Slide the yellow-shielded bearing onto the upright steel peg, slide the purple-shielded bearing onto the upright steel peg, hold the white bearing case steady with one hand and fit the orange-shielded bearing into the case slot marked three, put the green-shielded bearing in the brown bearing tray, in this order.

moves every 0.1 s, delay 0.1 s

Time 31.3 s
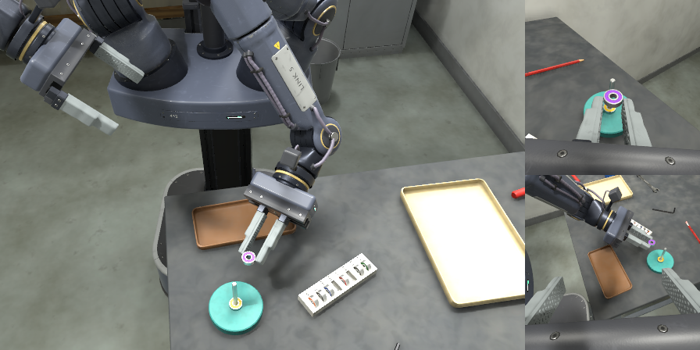C547 R452607386576564491488500401110e397538462 L496659352454541421414500551021e484571420

L490500483499500500500
L487500479
L489500482
L493500488
L497501494
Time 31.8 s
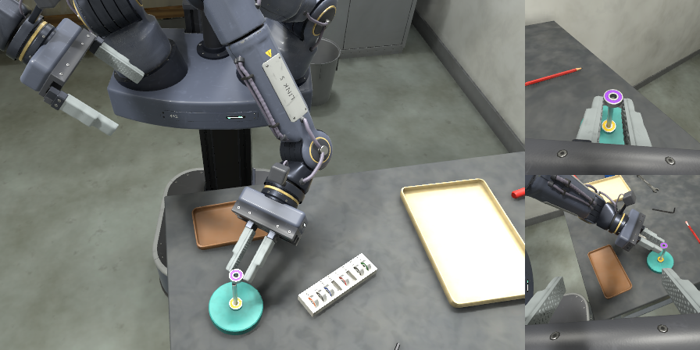C547 R452607386576564491488500401110e397538462 L491659343453540421414500551021e482573419

L500503499
L500504500
L500505501
L500505501
L501503501
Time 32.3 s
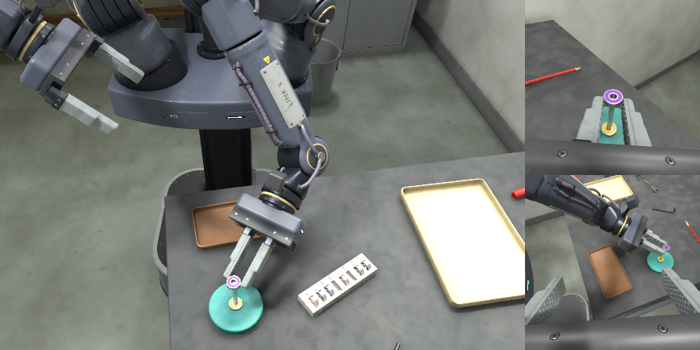C547 R452607386576564491488500401110e397538462 L491662343454540421414500551021e482575418

hold
hold
hold
L500502501
L500507501
L500514501
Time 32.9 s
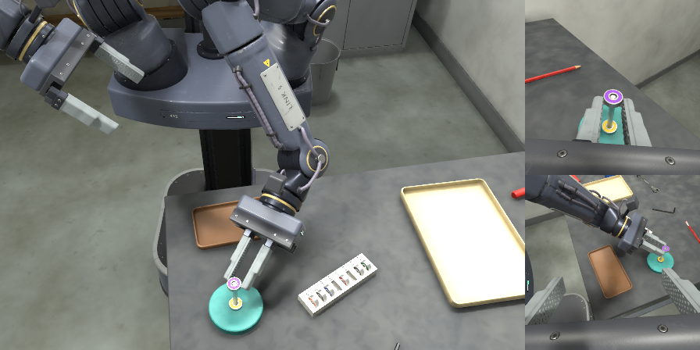C547 R452607386576564491488500401110e397538462 L491663343454540421414500551021e482576417

L501519501
L501521501
L501521501
L500516501
L501510501
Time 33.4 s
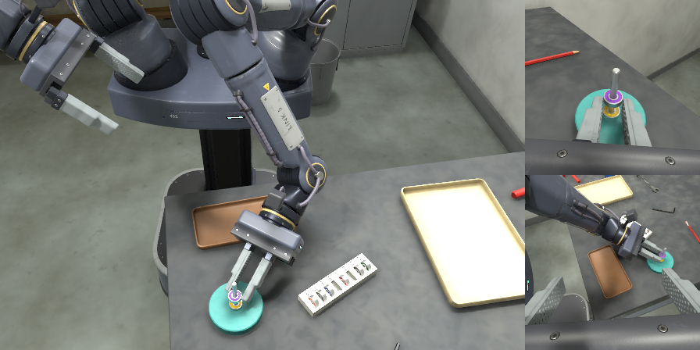C547 R452607386576564491488500401110e397538462 L491674343454540421414500551021e482585412

L500504501
hold
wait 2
L501499501500500500510
hold
hold
